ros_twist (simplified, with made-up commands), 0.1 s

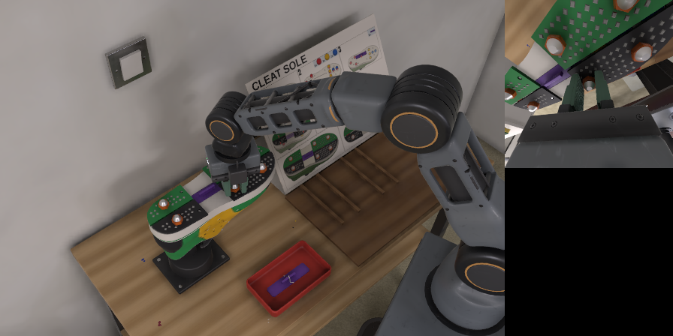R 546 57 227, 0 1 -100, -68 -73 -1, 21. Camera 141 633 1118, 34 -54 -77, -85 -52 -1

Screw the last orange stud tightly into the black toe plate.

twist: {linear: {x: 0.000, y: 0.000, z: 0.000}, angular: {x: 0.00, y: 0.00, z: 0.00}}
gripper: {position: 0.000}
